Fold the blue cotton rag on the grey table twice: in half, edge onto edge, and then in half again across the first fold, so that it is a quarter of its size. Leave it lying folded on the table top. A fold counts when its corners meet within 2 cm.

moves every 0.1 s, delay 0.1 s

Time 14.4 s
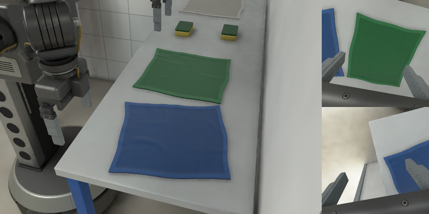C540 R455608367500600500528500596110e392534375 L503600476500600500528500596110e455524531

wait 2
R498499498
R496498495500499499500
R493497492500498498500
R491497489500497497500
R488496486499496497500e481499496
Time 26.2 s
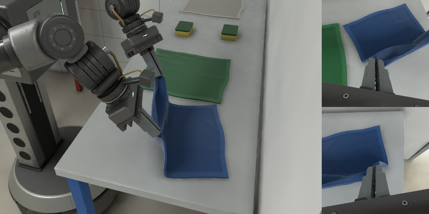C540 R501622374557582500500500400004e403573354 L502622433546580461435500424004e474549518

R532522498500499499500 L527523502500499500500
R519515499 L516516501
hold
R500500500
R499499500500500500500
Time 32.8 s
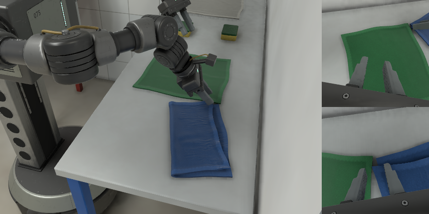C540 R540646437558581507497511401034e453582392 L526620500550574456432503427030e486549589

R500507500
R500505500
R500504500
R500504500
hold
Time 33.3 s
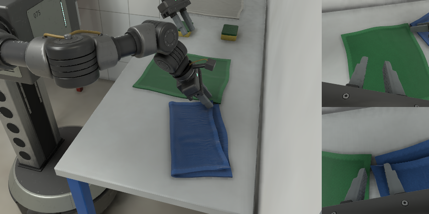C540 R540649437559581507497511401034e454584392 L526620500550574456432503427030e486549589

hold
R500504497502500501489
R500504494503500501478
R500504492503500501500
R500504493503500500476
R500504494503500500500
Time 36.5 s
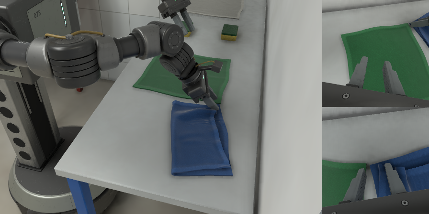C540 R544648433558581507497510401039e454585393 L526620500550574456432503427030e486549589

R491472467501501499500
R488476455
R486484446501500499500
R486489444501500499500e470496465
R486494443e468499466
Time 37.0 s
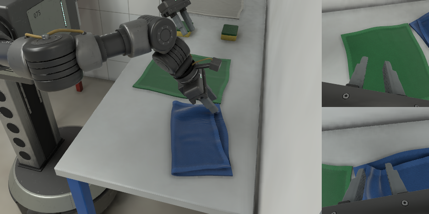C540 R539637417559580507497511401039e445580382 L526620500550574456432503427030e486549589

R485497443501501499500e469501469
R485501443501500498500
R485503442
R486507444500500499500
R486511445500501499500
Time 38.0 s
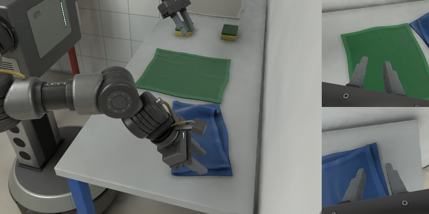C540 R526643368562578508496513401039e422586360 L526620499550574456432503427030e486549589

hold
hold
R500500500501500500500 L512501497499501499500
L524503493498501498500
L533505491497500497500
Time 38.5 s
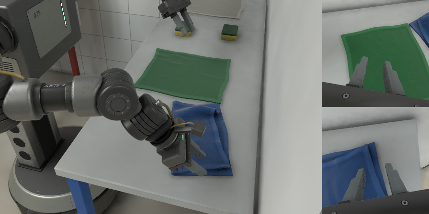C540 R526643368562578508496513401039e421586359 L528620499550574455431503427030e486550589

L534505490497500497500e510512493
L530503492498500497500
L523502494498500497500
L513501496
hold
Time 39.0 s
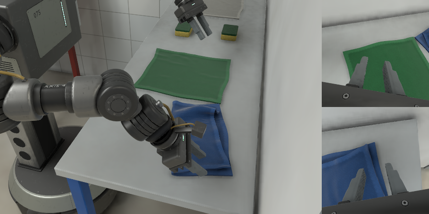C540 R526643368562578508496514401039e421586359 L542622495553570453431503427030e491556586

hold
hold
hold
hold
L501502486501498500494
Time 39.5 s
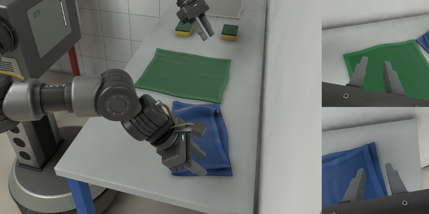C540 R526643368562578508496514401039e421586359 L544622494554569452431503427030e491557585

L501503469501496501500
L500506454501495501500
L501509449502494501500
L501511447502494501500e501501434
L501512448502494501500
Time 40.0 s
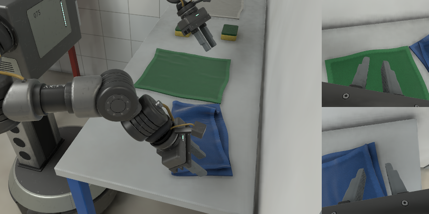C540 R526643368562578508496514401039e421586359 L544625477556571458437504423024e493556567

L500514448501494500500
L501515448501494500500
L501517448501494501500
L501518449502494501500
L500520452502494501500
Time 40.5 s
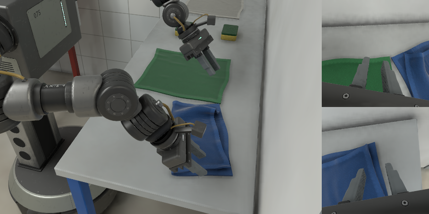C540 R526643368562578508496514401039e421586359 L545633451559573465445505417024e491562535

L500521455501494500500
L501521462501495500500
L501519472500496500500
L501512485500498500500e492520480
hold
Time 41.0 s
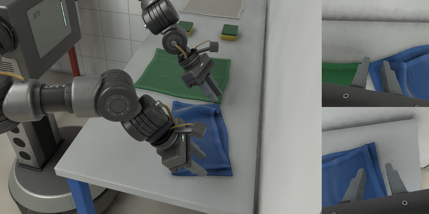C540 R526643368562578508496514401039e421587359 L545643432560575472452506413024e482576509

hold
hold
hold
L499503499
L499509498
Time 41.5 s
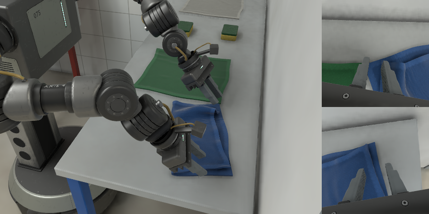C540 R526643368562578508496514401039e421587359 L545643432560575472452506413024e482578507

L497513496
L496511493
L495506491
L496502493
L496501495
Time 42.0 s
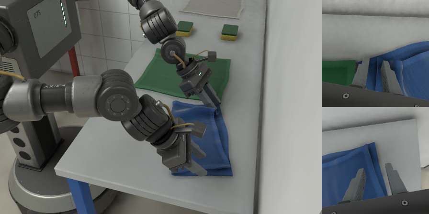C540 R526643368562578508496514401039e421587359 L543648429560574472452506413024e480581505

L498501498
L500502500
L500503501
hold
L500501500
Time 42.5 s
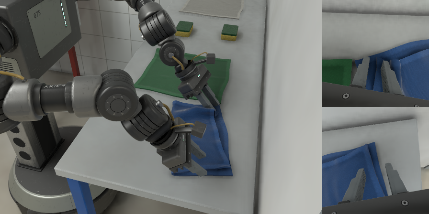C540 R526643368562578508496514401039e421587359 L542649428560574472452506413024e480582503

hold
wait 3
L500501500
L500502500
L500503500
hold
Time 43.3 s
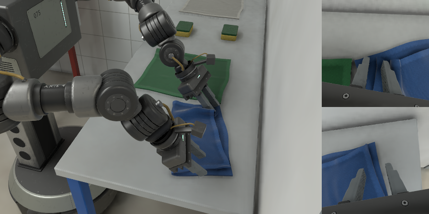C540 R526643368562578508496514401039e421587359 L543649428561574472452506413024e480583503

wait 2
L499502498500500500488
L497502496500500500476
L496502494
L498501496
L499502497
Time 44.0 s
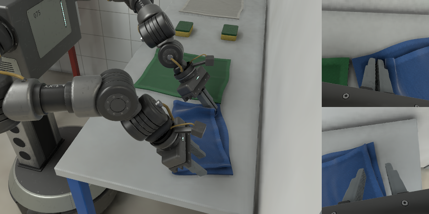C540 R526643368562578508496514401039e421587359 L542649426561574472452506412002e479584502

hold
hold
L499501500
L500497503500498500500
L500493507499495500500
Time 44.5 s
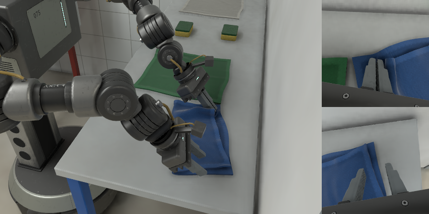C540 R526643368562578508496514401039e421587359 L541649426561574472452506412002e478584501

L501492514499491501500
L501494520498487501500
L501499524498485501500
L501502522498485501500
L501502514499490500500
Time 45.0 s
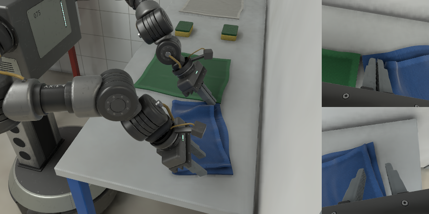C540 R526643368562578508496514401039e421587359 L542647433564574480467503406002e479581503

hold
L499500501
hold
hold
L502495502500494500500
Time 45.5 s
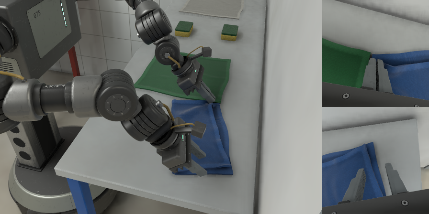C540 R526643368562578508496514401039e421587359 L542648436566574485475502403002e479582503

L502490501499489500500e489513484
L501490497498489499500e492525485
L502498503499490500500e500533492
L504503507501492500500e503532498
L504505510502492501500e503527501
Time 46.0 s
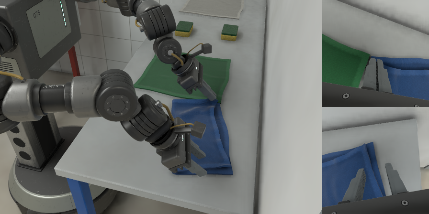C540 R526643368562578508496514401039e421586359 L542644436567574492488500401001e477589499

L502507508501494500500e504519503
L501509505e504512502
L501507502500499499500e502507503
L500504500e501504500
Le500501500
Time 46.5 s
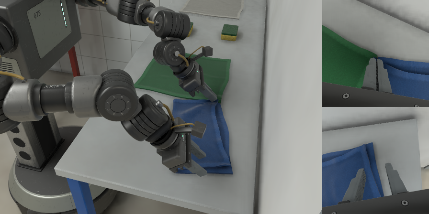C540 R526643368562578508496514401039e421587359 L544648439567574499496502400001e478598499

hold
hold
L500499500500500500513
hold
hold
hold
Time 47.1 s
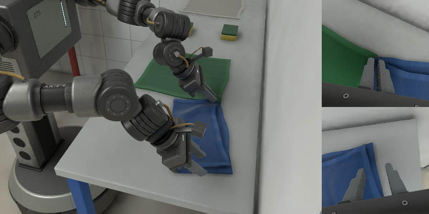C540 R526643368562578508496514401039e421587359 L544648439567574499496502400013e478598499

L500498500500500500508
L500492501
L500485504500501500508
L500476511500503500500
L501472514499506499500e519487522
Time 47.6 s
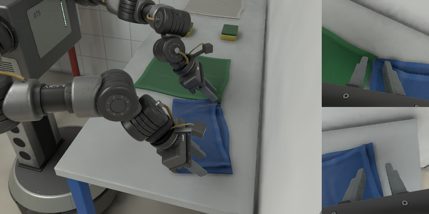C540 R526643368562578508496514401039e421587359 L543644440567574498495502400030e478596500

L501477514499507499500e517476523
L500488515500505500500e512471521
L500493516501504501500e511475520
L500493516501504501500e512484522
L500492515501505500500e512488522
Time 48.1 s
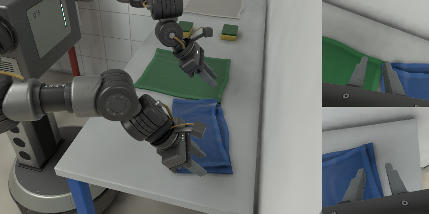C540 R526643368562578509496514401039e421586359 L544636447567574492486502401030e486586510

L500492514500505500500e511488522
L500488521500508499500e516484536
L500484532500513499500e521476556
L501482543500517499500e521469572
L500483547499518499500e515466576
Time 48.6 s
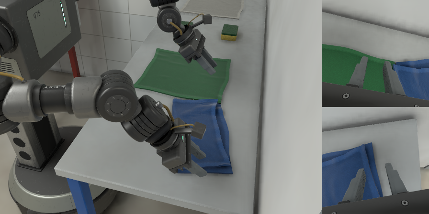C540 R526643368562578509496514401039e421587359 L544630458567572482471503404030e493579527

R500499501 L499485548499518499500e510473578
L499487546500518499500e507487578
L500489546500518499500e505501577
L501490546499518499500e502512577
L500492544499516499500
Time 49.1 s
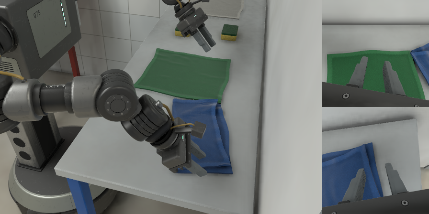C540 R526643368562578509496514401039e421586359 L544624481560571462444503417030e499569564

L500496538499514499500
L500498525499509500500
L500499511500504500500
hold
hold
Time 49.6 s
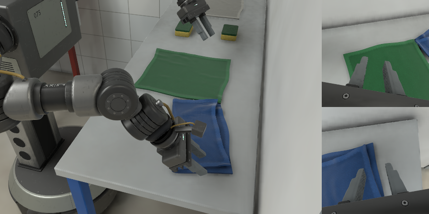C540 R526643368562578508496514401039e421587359 L544622495553570452431503428030e498574588

hold
R500501501
R501509504
R502516506
R502519505500500499500
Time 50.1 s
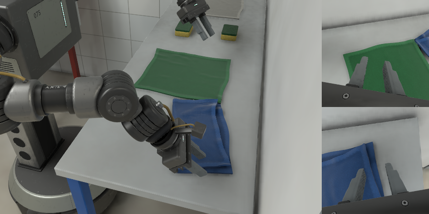C540 R527645369562578508496514401039e422587359 L544622494553570452431503427030e498574588

R501515503
R500511501
R500505500
R500505500
L501501500
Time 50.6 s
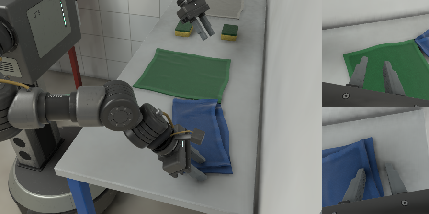C540 R527650370563577508496514401039e422591359 L544622494553570452431503427030e498574588

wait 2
R500504502503500501487
R500504505506500501474
R500504508507500501500
R500503510507500501476
R500502507507500500500
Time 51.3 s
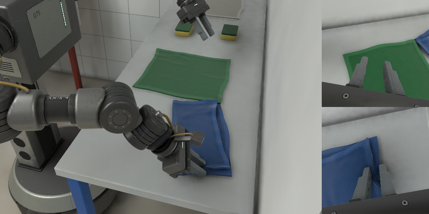C540 R527650371563576512496519402013e422592359 L544622494553570452431503427030e498574588

R500503505507500500500
hold
R500501501502500501500
R500494503500500501500
R500486505499500501500
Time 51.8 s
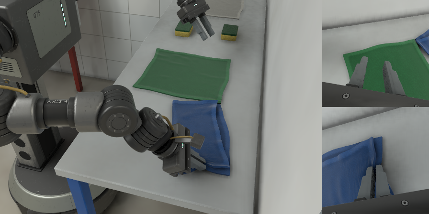C540 R527650374564575518496527404005e421593358 L544622494553570452431503427030e498574588

R501474509496499500500
R500467513493499500500
R501463517489499500500
R501463520487499500500
R501464522485499500500
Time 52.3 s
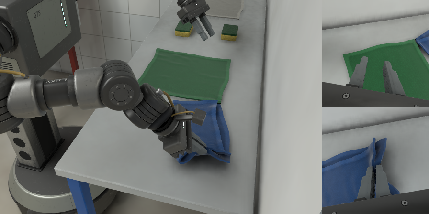C540 R527638379563577512497518402005e423585360 L544622494553570452431503427030e498574588

R500467523484498500500
R500473522485498500500
R501480519486499500500
R501490512491500500500
hold
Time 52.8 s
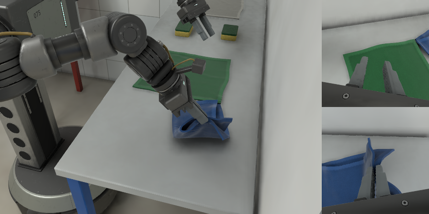C540 R528623389563577495499494400005e429573368 L544622494553570452431503427030e498574588

R500500500
hold
hold
hold
R500500501
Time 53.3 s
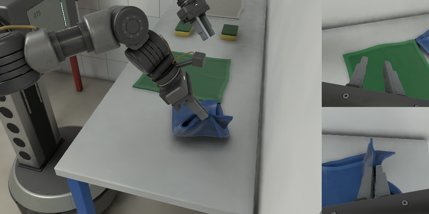C540 R528623390563577492499491400005e430572369 L544622494553570452431503427030e498574588

R500500501
hold
hold
hold
hold
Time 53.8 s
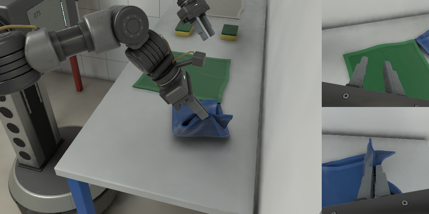C540 R528623391563577492499491400005e430572370 L544622494553570452431503427030e498574588

R500497517501499500500e503494505
R501496534503499500500e509492511
R502498548504498500500
R502503551503498500500
R502510550
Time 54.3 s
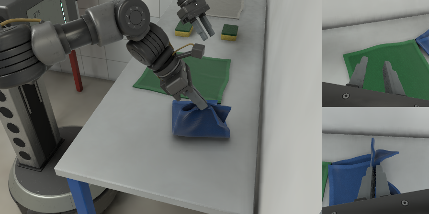C540 R529622401563577496501494400005e433570373 L544622494553570452431503427030e498574588

R502515549499498499500
R501522546496498499500
R501527542493498499500
R501532536490499499500
R501535530488499499500
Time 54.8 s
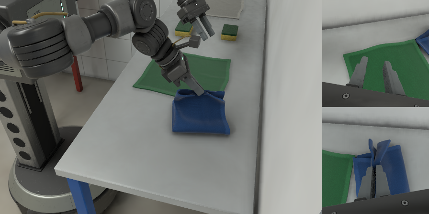C540 R530630424564577495503491400005e444571384 L544622494553570452431503427030e498574588

R500533522488499499500e523507532
R500527514489499499500
R500515506
R499507502
hold
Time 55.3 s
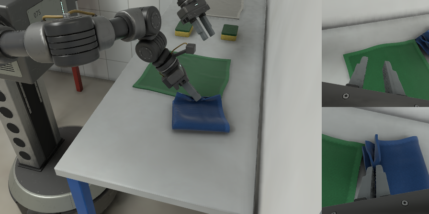C540 R530644435565574483504474404005e454575397 L544622494553570452431503427030e498574588

hold
R500499500
hold
hold
R500499499
hold
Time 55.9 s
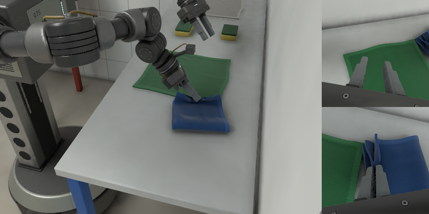C540 R530644434565574483504474404005e454575397 L544622494553570452431503427030e498574588

hold
hold
R500500501499501500527
R501500504
R501498508
R500493510
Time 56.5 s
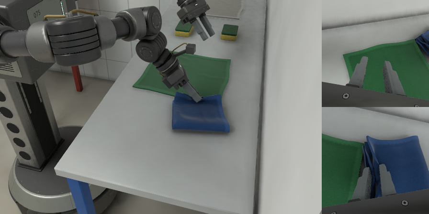C540 R530644435565574482503473404024e455575398 L544622494553570452431503427030e498574588

R498483512501500500500e499485509
R494473512e494472510
R488466511503500500500e488463507
R482462511505500500500e483459503
R478461510506500500500e480463497
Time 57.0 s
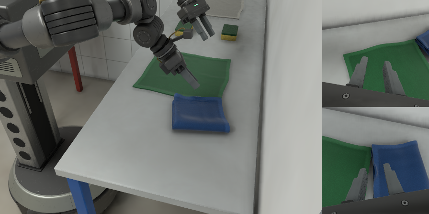C540 R527633441565574484503476403032e453566403 L544622494553570452431503427030e498574588

R476462509507500501500e480470493
R478468507506500501500
R482475505505500501500
R489487503503500500500
R496494501
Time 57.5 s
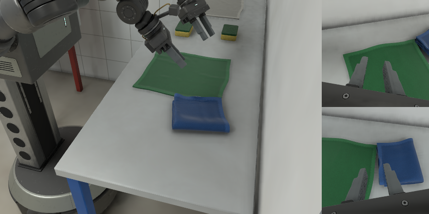C540 R517617444565575491503485401032e444552400 L544622494553570452431503427030e498574588

hold
hold
hold
hold
hold
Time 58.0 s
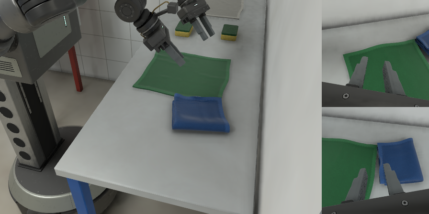C540 R517617445565575492503486401032e443551399 L544622494553570452431503427030e498574588

hold
hold
hold
hold
hold
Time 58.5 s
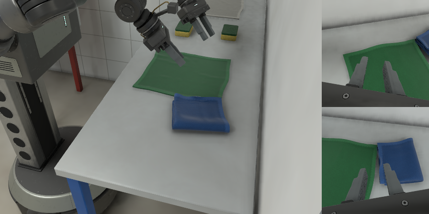C540 R517617445565575492504486401032e443551399 L544622494553570452431503427030e498574588

done
